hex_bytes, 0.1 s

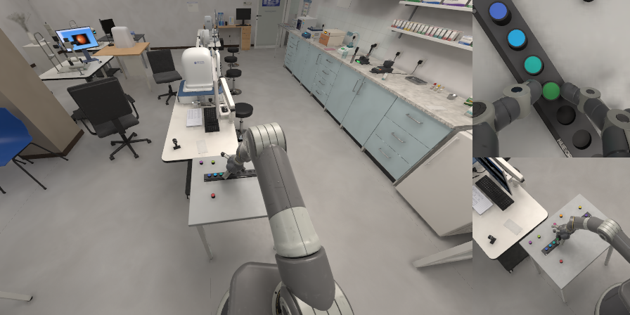R -57 855 705, -39 89 25, 48 -4 88, 21, tips 0 -23 176, 30 101 174, 0 21 179, -30 101 173. Camera 898, 0 72 70, 100 0 0

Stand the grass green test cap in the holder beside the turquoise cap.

8037FD7FF800800800D498007EA8008008008008008167FD800800800
